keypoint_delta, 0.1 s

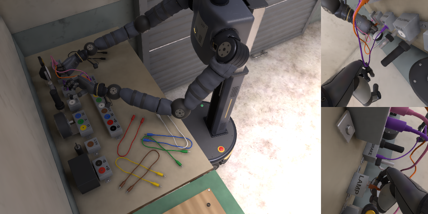R -556 1150 1025, -93 37 2, -7 -10 -99, 0, tips 17 35 106, 19 56 108, 7 45 63, -10 43 56, -22 42 51. L -432 1014 786, -85 -13 -51, 51 0 -86, 11, tips 17 -28 107, 17 -65 108, 7 -43 74, -10 -40 66, -21 -39 59. Base. Camera 1214, 0 82 57, 100 0 0

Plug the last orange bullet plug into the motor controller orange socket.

R500508501499500496500501504t506531476i507472475m500500500r500500500l500500500 L499500499498501505503501497t500500500i500500500m500499500r500500500l501500500 B500500500
